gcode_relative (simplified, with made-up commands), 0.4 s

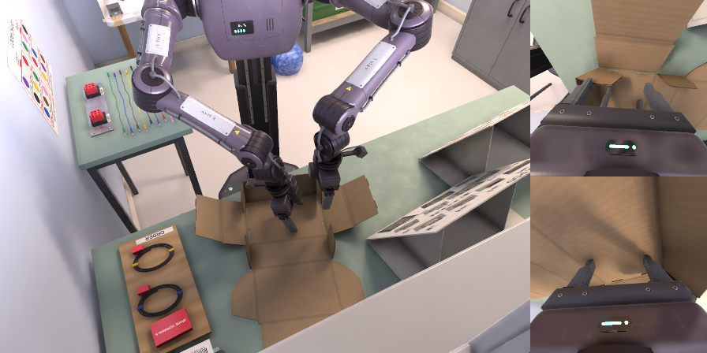R 525 48 867, 13 33 -93, -93 36 0, 88. L 504 126 941, -3 -4 -100, 100 -2 -3, 95. Base. Camera 1094 -66 1764, -63 4 -78, 13 99 -6

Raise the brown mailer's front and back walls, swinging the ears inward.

T1 G91 G1 X0.7 Y-0.4 Z-0.4 A0.0 B0.0 C0.0 S88.4
T2 G91 G1 X19.2 Y-1.3 Z-6.1 A0.2 B-0.2 C-0.1 S83.2
